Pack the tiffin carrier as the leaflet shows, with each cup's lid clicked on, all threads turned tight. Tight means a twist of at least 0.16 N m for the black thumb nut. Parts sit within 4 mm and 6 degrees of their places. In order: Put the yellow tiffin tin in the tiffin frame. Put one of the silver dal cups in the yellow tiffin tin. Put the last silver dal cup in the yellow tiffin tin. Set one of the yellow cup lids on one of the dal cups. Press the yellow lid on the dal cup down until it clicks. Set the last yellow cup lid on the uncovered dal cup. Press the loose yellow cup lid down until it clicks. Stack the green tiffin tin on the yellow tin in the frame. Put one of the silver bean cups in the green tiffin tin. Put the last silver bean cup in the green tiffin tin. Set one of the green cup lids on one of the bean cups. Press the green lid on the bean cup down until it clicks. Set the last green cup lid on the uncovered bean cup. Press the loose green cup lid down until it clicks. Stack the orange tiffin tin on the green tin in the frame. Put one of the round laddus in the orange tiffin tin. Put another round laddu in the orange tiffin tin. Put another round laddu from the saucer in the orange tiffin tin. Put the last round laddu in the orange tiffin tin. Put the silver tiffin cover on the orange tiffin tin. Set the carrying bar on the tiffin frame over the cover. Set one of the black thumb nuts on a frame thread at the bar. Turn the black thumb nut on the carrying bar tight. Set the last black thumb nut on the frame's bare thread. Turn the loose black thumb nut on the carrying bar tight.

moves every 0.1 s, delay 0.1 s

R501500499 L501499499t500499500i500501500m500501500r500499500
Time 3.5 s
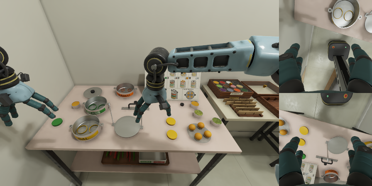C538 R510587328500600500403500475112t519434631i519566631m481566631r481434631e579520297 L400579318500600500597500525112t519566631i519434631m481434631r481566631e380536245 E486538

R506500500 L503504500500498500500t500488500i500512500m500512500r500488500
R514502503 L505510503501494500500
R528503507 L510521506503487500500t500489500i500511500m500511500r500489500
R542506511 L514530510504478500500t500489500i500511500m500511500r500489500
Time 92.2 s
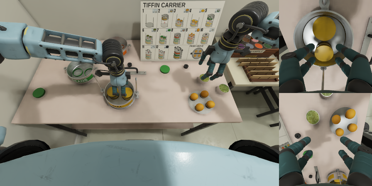C563 R571600329500600500490500400065t519459631i519541631m481541631r481460631e616538268 L474619319500600500506500600041t518528631i519471631m481470631r481529631e406537297 E500563

L481492552504499500500t500497500i500503500m500503500r500497500
L478493560505499500500t500489497i500517495m500517495r500483495
L476494563505499500500t500497500i500505500m500505500r500495500
L473494562506499500500t500487495i500519493m500519493r500482493
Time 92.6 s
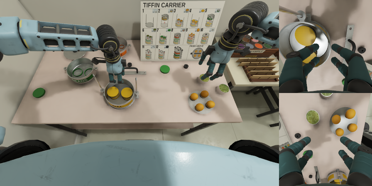C563 R571600329500600500490500400065t519459631i519541631m481541631r481460631e616538268 L469616336500600504505496600017t518517630i519483630m481483630r481517630e406538297 E500563

L470495557506499500500t500501501i500499501m500499501r500502501
L464495547507499500500i500496502m500496502r500504502
L460495535506498500500e491499495
L454495520506498500500t500503501
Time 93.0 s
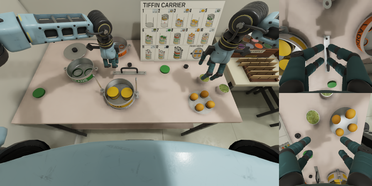C563 R571600329500600500490500400065t519459631i519541631m481541631r481460631e616538267 L459615354500600510504490599013t518515630i519486630m481486630r481514630e405539296 E500563

L450495506506499500500
L445495490506499500500
L443495477506499500500
L442496466506498500500
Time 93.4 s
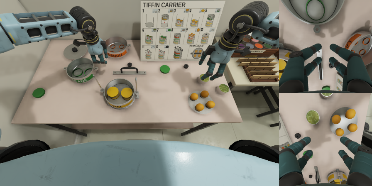C563 R571600329500600500490500400065t519459631i519541631m481541631r481460631e616538267 L443613356500599516503484599017t518517631i519483631m481483631r481517631e393538288 E500563

L442497460505498500500
L444498459504499500500
L448500461503499500500
L456503466503499500500
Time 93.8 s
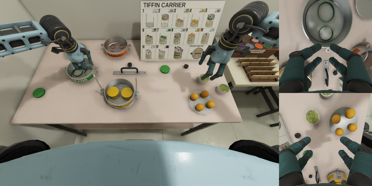C563 R571600329500600500490500400065t519459631i519541631m481541631r481460631e616538268 L424612345500597522501478597017t518517631i519483631m481483631r481517631e378539271 E500563

L466506473
L478511482
L488515490
L495512496
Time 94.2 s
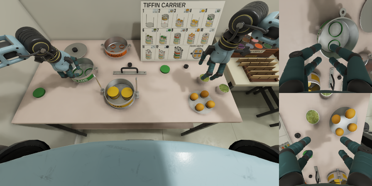C563 R571600329500600500490500400065t519459631i519541631m481541631r481460631e616538268 L413615337500597525500475597017t518517631i519483631m481483631r481517631e373542261 E500563

L499507498
hold
hold
hold
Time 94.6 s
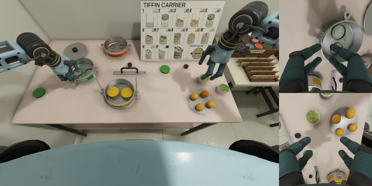C563 R571600329500600500490500400065t519459631i519541631m481541631r481460631e616538268 L413617336500597524500476597017t518517631i519483631m481483631r481517631e373542260 E500563

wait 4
L501500499
hold
hold
hold
L500508499
L501517499
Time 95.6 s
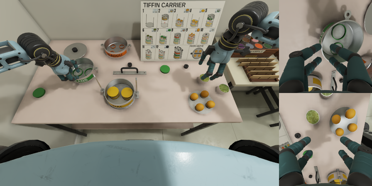C563 R571600329500600500490500400065t519459631i519541631m481541631r481460631e616538268 L413618336500597524500476597017t518517631i519483631m481483631r481517631e373543261 E500563

L501526499e504501508
L501529499
L500527499
L500522498
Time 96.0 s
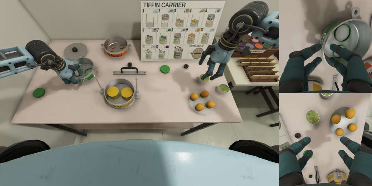C563 R571600329500600500490500400065t519459631i519541631m481541631r481460631e616538268 L413627336500597524500476597017t518517631i519483631m481483631r481517631e375543264 E500563

L500513498
L500507498
hold
Lt500495500i500505500m500506500r500495500
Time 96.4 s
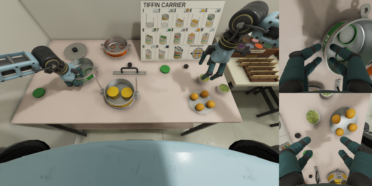C563 R571600329500600500490500400065t519459631i519541631m481541631r481460631e616538268 L413630336500597524500476597017t518517631i519483631m481483631r481517631e375544265 E500563

hold
Lt500495500i500506500m500506500r500495500
Lt500495500i500506500m500506500r500495500
Lt500495500i500506500m500506500r500495500
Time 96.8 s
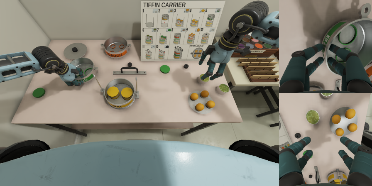C563 R571600329500600500490500400065t519459631i519541631m481541631r481460631e616538268 L413630336500597524500476597006t518511631i519489631m481489631r481511631e375544265 E500563

Lt500495500i500506500m500506500r500495500
Lt500495500i500505500r500495500
Lt500494497i500511495m500511495r500490496
Lt500480488i500530479m500531479r500470480
Lt500470477i500543460m500543460r500457461
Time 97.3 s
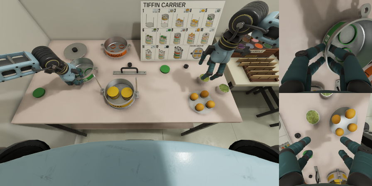C563 R571600329500600500490500400065t519459631i519541631m481541631r481460631e616538268 L413630336500597524500476597000t518507631i519493632m481493632r481508632e375544265 E500563

Lt500467473i500545453m500545453r500455454
Lt501468475i500544455m500544455
Lt501468475
Li500543456
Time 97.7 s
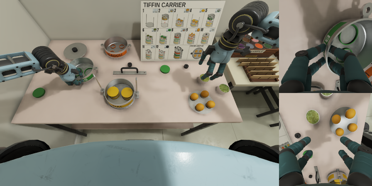C563 R571600329500600500490500400065t519459631i519541631m481541631r481460631e616538268 L413630336500597524500476597000t518506630i519495630m481495630r481507631e375544265 E500563

hold
L500494499
L500486499
L501473499
L501459499
L504446499
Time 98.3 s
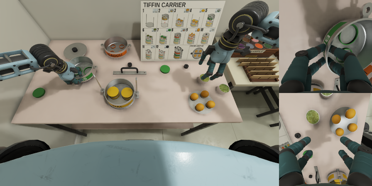C563 R571600329500600500490500400065t519459631i519541631m481541631r481460631e616538268 L413625336500597524500476597000t518506630i519495630m481495630r481507631e374543262 E500563

L507437499
L514433498
L521433498e502482502
L527438498500505501500
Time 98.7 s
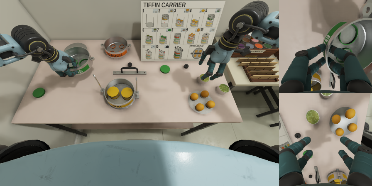C563 R571600329500600500490500400065t519459631i519541631m481541631r481460631e616538268 L415609336500597524500476597000t518506630i519495630m481495630r481507631e373541260 E500563

L532445499499513503500
L533455499497523506500
L532465499495533508500
L529473499494539508500
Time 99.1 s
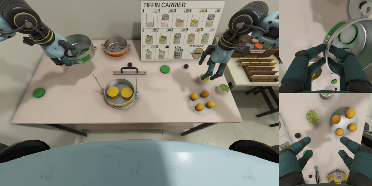C563 R571600329500600500490500400065t519459631i519541631m481541631r481460631e616538268 L424590336500597523512477597000t518506630i519495630m481495630r481507631e375534264 E500563

L527479499494543508500
L525483498494544507500e516485520
L523485498494544507500
L522487499493544506500
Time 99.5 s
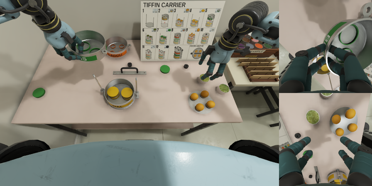C563 R571600329500600500490500400065t519459631i519541631m481541631r481460631e616538268 L434582335500599515560489579000t518506630i519495630m481495630r481507631e382528273 E500563

L522488499493545505500
L522490499493545504500
L522490499494545503500
L521491499494545502500
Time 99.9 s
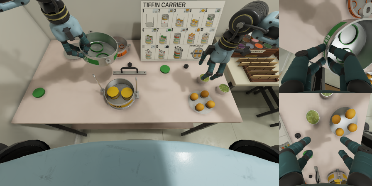C563 R571600329500600500490500400065t519459631i519541631m481541631r481460631e616538268 L440579335499600508589498546000t518506630i519495630m481495630r481507631e386526278 E500563

L521492499493545501500
L521492499493545501500m500543456r500456453e519495517
L521492499493545500500e519496516
L521493498493545499500e520497516
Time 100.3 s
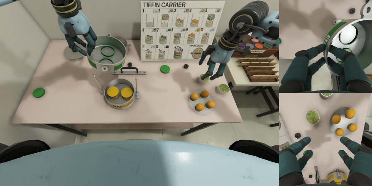C563 R571600329500600500490500400065t519459631i519541631m481541631r481460631e616538268 L448576335498600499600502490000t518506630i519495630m481495630r481506631e393524285 E500563

L522493498493544497500e520500516
L522493499493544496500e520501516
L523493499493544496500e521500515
L523495499493545495500
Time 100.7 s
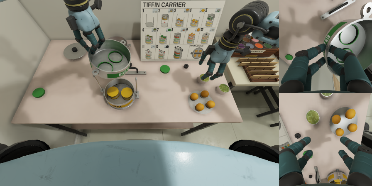C563 R571600329500600500490500400065t519459631i519541631m481541631r481460631e616538268 L455574335498600492583497444000t518506630i519495630m481495630r481506631e400524290 E500563

L525496499492545494500
L526497499492545494500
L528499498492544493500
L527504498492543492500
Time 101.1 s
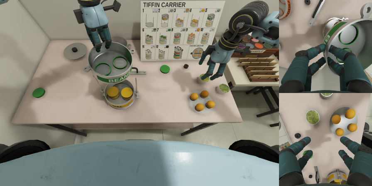C563 R571600329500600500490500400065t519459631i519541631m481541631r481460631e616538268 L464573335497599484544487411000t518506630i519495630m481495630r481506631e408525295 E500563

L526511498493542491500
L520518499494535492500
L513523499496524494500
L505520499497514497500
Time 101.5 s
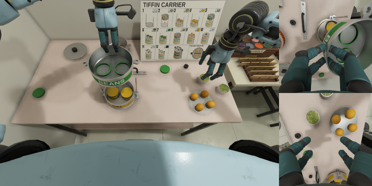C563 R570600329500600500490500400065t519459631i519541631m481541631r481460631e616538268 L471576335497598478504479402000t518506630i519495630m481495630r481506631e413529298 E500563

L501513498
hold
hold
hold
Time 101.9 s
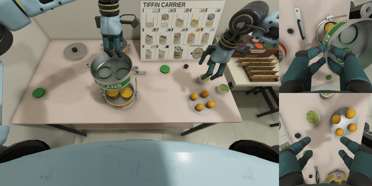C563 R571600329500600500490500400065t519459631i519541631m481541631r481460631e616538267 L473582334497597476492476403000t518506630i519495630m481495630r481506631e414532299 E500563

L499499499
hold
hold
hold
L498499498
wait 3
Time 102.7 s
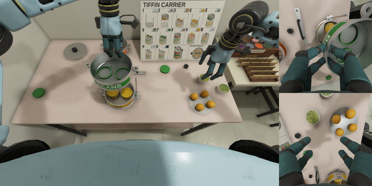C563 R571600329500600500490500400065t519459631i519541631m481541631r481460631e616538267 L473582334497597477492476403000t518506630i519495630m481495630r481506631e414532299 E500563

hold
L499505499
L499513499500500500500
L499523499501500500500i500543457m500543457r500456452e499508501
L499528499e496509499
